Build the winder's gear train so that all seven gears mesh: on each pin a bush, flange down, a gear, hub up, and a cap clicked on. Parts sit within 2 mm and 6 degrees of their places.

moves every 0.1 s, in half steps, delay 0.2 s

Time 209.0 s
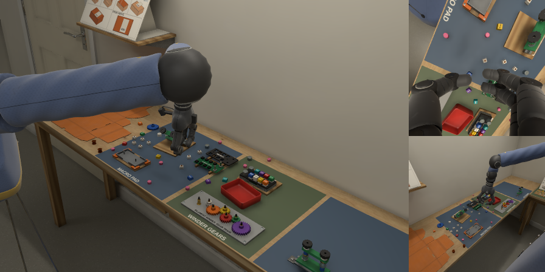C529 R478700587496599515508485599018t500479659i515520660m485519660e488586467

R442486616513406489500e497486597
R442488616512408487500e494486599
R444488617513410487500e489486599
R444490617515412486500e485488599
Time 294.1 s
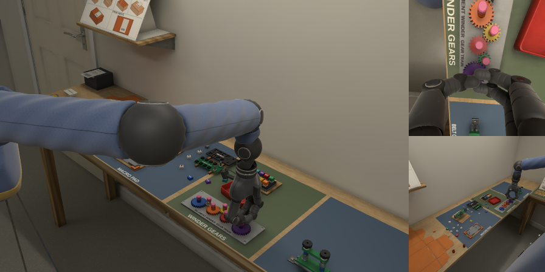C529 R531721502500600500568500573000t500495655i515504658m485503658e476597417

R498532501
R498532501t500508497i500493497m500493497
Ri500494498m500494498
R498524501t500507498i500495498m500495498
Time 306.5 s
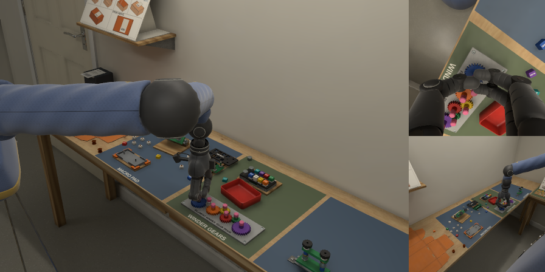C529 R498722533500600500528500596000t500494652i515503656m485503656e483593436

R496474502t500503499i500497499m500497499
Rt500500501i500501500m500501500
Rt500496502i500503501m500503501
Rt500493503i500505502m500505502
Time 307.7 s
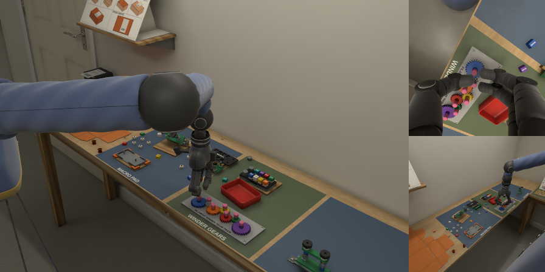C529 R499712535500600500528500596022t500476659i515521661m485521661e482587436

R552446568t500498500i500503500m500503500
R547456564
R538472550t500502499m500499500
R528488538i500499500
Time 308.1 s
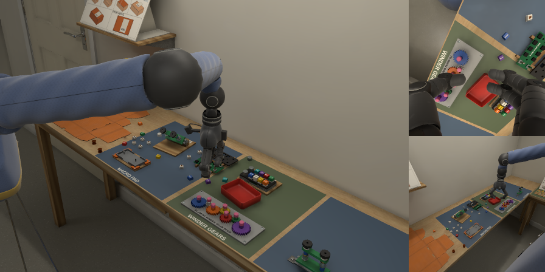C529 R509700548499600500528500596042t500466660i515531660m485531660e484580449

R517498525t500501499
R506500513
hold
hold
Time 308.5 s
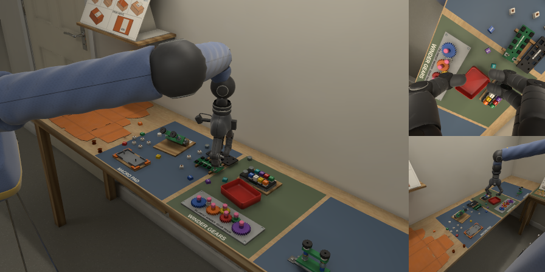C529 R515698555499600500528500596040t500468659i515530660m485531660e485580455

hold
hold
hold
hold
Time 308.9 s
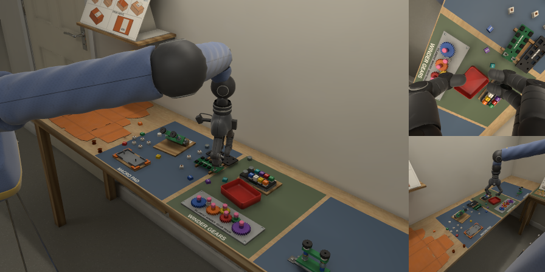C529 R515698555500600500528500596040t500468659i515530660m485530660e485580455

hold
hold
hold
hold
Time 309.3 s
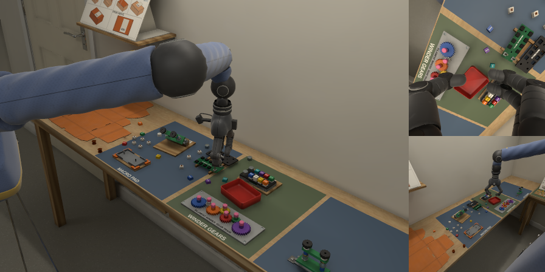C529 R515698555500600500528500596040t500468659i515530660m485530660e485580455

hold
hold
hold
hold
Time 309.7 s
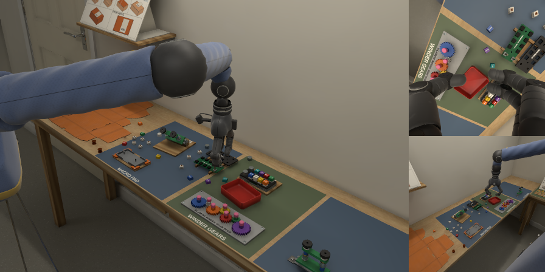C529 R515698555500600500528500596040t500468659i515530660m485530660e485580455

done
